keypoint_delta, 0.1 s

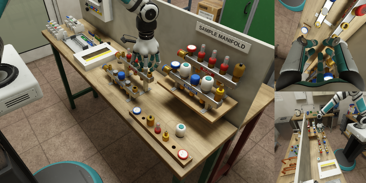R 27 552 754, 0 100 1, 96 0 27, 34, tips 0 -25 146, 24 -8 147, 15 20 147, -14 20 147, -24 -7 147. Base. Camera 768, -1 68 74, 100 2 0

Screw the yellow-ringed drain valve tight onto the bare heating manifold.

R515516451502500491497500507t500500500i500500500m500500500r500500500l500501500 B500500500
